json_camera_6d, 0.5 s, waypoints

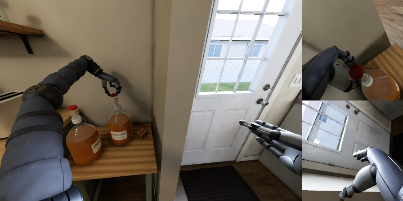R 297 69 293, -41 -39 83, 86 14 49, 96, tips 15 -12 123, 21 106 124, 4 106 125, -13 107 122, -28 104 102. L -234 -44 627, 12 90 41, -99 12 4, 36, tips 16 -20 124, 24 -70 126, 7 -70 126, -10 -37 59, -27 -74 108. Base. Camera 1316, 0 -91 -42
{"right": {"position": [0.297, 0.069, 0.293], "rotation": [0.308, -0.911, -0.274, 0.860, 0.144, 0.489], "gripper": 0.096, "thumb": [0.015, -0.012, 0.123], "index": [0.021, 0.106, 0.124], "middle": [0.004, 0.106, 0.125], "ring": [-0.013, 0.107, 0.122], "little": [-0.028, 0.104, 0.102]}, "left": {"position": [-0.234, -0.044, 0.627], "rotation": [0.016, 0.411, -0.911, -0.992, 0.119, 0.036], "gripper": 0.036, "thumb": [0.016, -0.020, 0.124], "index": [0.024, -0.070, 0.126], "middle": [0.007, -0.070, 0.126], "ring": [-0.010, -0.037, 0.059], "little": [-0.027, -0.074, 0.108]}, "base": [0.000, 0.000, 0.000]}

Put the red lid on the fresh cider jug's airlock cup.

{"right": {"position": [0.297, 0.069, 0.293], "rotation": [0.308, -0.911, -0.274, 0.860, 0.143, 0.490], "gripper": 0.096, "thumb": [0.015, -0.012, 0.123], "index": [0.021, 0.106, 0.124], "middle": [0.004, 0.106, 0.125], "ring": [-0.013, 0.107, 0.122], "little": [-0.028, 0.104, 0.102]}, "left": {"position": [-0.227, -0.049, 0.641], "rotation": [0.016, 0.409, -0.912, -0.999, 0.040, 0.000], "gripper": 0.021, "thumb": [0.017, -0.033, 0.122], "index": [0.023, -0.064, 0.124], "middle": [0.007, -0.064, 0.124], "ring": [-0.010, -0.038, 0.059], "little": [-0.027, -0.074, 0.108]}, "base": [0.000, 0.000, 0.000]}
